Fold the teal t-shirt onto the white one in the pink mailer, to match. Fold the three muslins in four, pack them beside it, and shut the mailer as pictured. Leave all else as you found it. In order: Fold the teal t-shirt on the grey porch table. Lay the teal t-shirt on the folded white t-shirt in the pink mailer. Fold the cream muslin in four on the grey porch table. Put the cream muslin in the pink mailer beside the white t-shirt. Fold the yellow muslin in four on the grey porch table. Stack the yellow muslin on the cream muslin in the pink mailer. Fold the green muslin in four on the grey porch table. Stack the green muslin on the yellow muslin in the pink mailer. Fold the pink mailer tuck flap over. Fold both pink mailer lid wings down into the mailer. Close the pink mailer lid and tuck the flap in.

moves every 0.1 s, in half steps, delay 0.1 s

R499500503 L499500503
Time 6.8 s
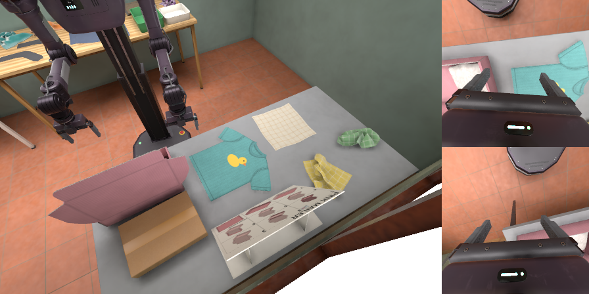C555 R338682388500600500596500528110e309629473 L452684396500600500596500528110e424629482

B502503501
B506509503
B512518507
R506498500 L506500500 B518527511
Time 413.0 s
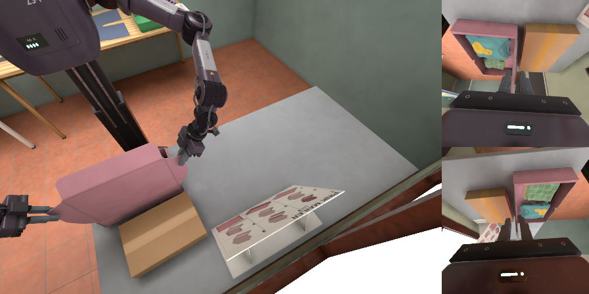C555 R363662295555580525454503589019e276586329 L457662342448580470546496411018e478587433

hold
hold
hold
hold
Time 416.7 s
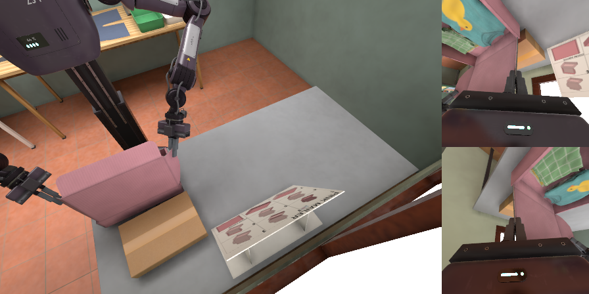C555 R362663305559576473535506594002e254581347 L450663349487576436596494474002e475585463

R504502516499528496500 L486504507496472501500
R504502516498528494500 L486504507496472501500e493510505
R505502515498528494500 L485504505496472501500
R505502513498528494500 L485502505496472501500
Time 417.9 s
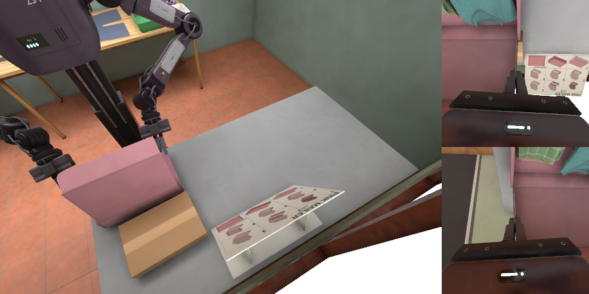C555 R364664313539568438584502554002e259599356 L441664352528568432593498537002e465600465

R503504514495520493500 L487506505492480501500
R503504514495518491500 L488506507492482501500
R501504515493514492500 L488508509489486500500
R498508518490510491500 L487512516486490497500e476522492
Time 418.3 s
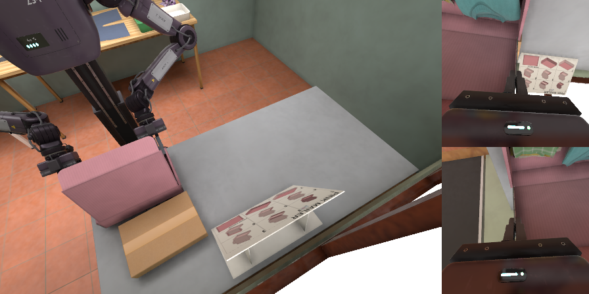C555 R365666316532564430591499541002e265608361 L439665353538564433586501550002e459608462

R496512523485508488500 L486514520483492495500
R492514524485508488500 L486516520483494494500
R492512520486506492500 L487514517485496495500
R496506512492502496500 L491508512492498496500
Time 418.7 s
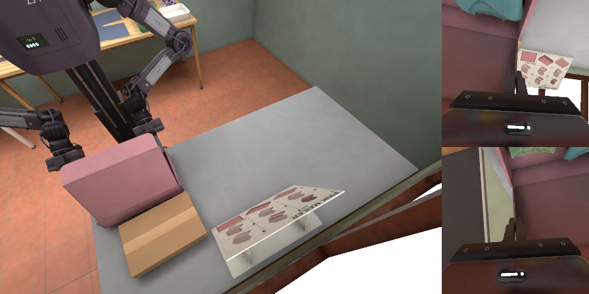C555 R363668321532554422593496536002e269613367 L436668357545554428583504555002e453613462

R499500504497500499500
hold
hold
hold
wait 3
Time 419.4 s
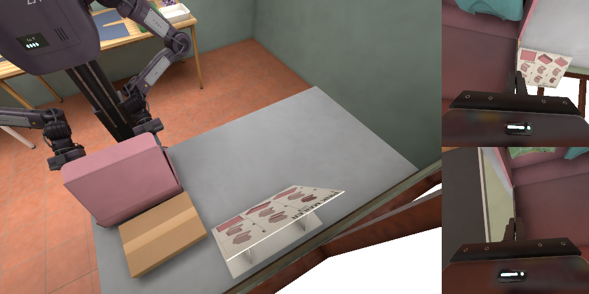C555 R363669321532552421593496536002e269614368 L436669358546552428583505556002e451614462

R498504507494500496500 L496508506495500498500
R495510515489500493500 L491514512487500494500
R490514521484500491500 L489518517484500491500
R491518522484500491500 L488520519484500491500
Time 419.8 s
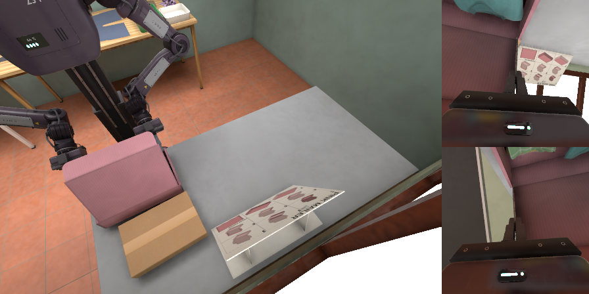C555 R362671323534546418593495536002e270615370 L435671359547546425583506556002e450615463

R491518522484500491500e507512536 L488520519484500491500
R490518521485498493500e504512545 L490520519484502491500e465514515
R492518518483498494500e506512547 L489522517484502491500e457514522
R492520518483498494500e510512545 L491522516484502491500e454516519
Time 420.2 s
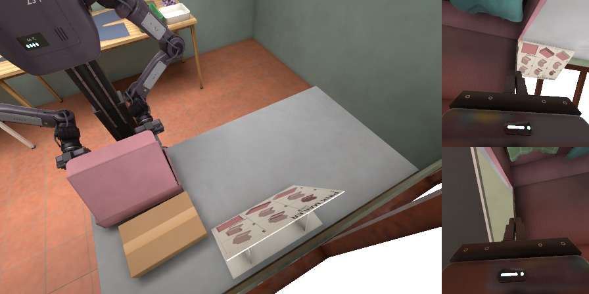C555 R360675327537532413593494537002e271617377 L433675363550532419584507554002e444617465

R493520515485498493500e514512544 L490522514486502490500e454514515
R493520515485498493500e518512543 L492522514486502490500e453514511
R493520515484500491500e523512545 L492524514484500491500e447516507
R495522515484500491500e529514545 L492524514484500491500e444516503
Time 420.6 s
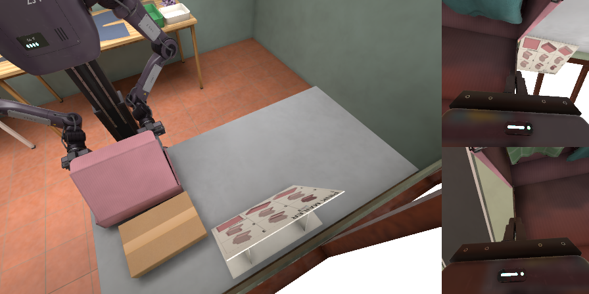C555 R359679330539519410592493539002e274620387 L431679366550519416585507552002e434620468

R494522513485500493500e533514543 L493524511484500491500e442516498
R494524513485500493500e539514543 L493524511484500491500e439516490
R495526510484500491500e549514542 L493526511484500491500e432518482
R495526510482498492500e561516538 L495528510483500489500e428518471
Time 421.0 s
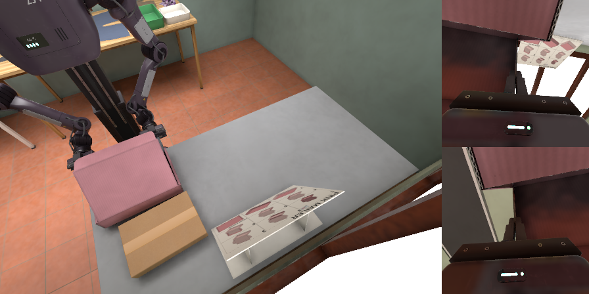C555 R357685333540505408592492540002e282623397 L430685369551505414586508551002e422624468

R495524508483498494500e563514528 L497526510486500490500e433516463
R496520508488498496500e558512519 L496520508488500491500e443512461
R498510507 L496512506
R499502504499500498500
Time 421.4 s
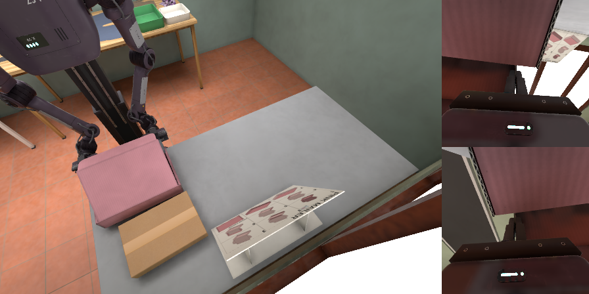C555 R356689334541492409591493542002e295626403 L429690371550492414587507549002e408627461

R501500502 L498502501
hold
R502500499500498500510
R502500499501498502506
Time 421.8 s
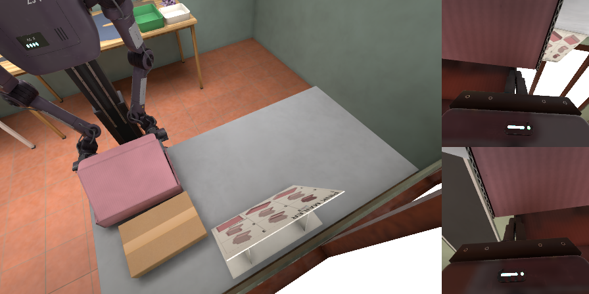C555 R356690335541492409591492541002e297627404 L429690371550492414586507550002e407627460

R500498500499498503510
R500498500499498503500e491498505
R500500500499498503509e488496507
R498500501499498503500e490498502
